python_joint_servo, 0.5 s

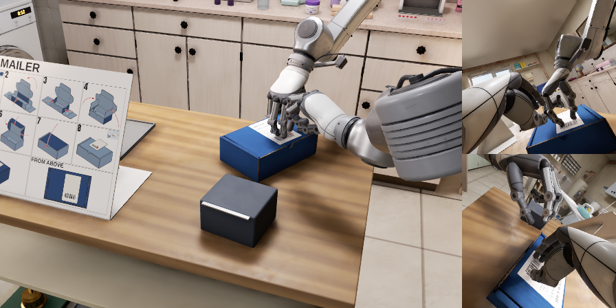R joints 76 48 -117 76 -6 19 86, 672 -145 885, 2 5 -100, 37 93 5, 23, tips 15 31 134, 25 70 136, 7 70 135, -11 44 71. L joints 63 34 -92 106 144 57 -60, 634 -72 948, 57 -51 -64, -62 26 -75, 18, tips 16 -34 135, 26 -67 136, 6 -68 135, -11 -43 71. Torso joints 820. Base. Camera 505 858 1410, 25 -82 -51, -95 -30 1
right.servo_j([1.330, 0.830, -2.042, 1.329, -0.108, 0.328, 1.498])
right.gripper.move(0.023)
right.move_thumb(0.015, 0.031, 0.134)
right.move_index(0.025, 0.070, 0.136)
right.move_middle(0.007, 0.070, 0.135)
right.move_ring(-0.011, 0.044, 0.071)
left.servo_j([1.101, 0.585, -1.607, 1.853, 2.515, 0.999, -1.046])
left.gripper.move(0.018)
left.move_thumb(0.016, -0.034, 0.135)
left.move_index(0.026, -0.067, 0.136)
left.move_middle(0.006, -0.068, 0.135)
left.move_ring(-0.011, -0.043, 0.071)
torso.move(0.820)
base.move(0.000, 0.000, 0.000)

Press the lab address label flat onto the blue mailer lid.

right.servo_j([1.322, 0.812, -2.036, 1.155, -0.068, 0.484, 1.458])
right.gripper.move(0.024)
right.move_thumb(0.015, 0.030, 0.134)
left.servo_j([1.101, 0.585, -1.607, 1.855, 2.515, 1.001, -1.047])
left.gripper.move(0.017)
left.move_thumb(0.016, -0.034, 0.134)
left.move_middle(0.006, -0.067, 0.135)
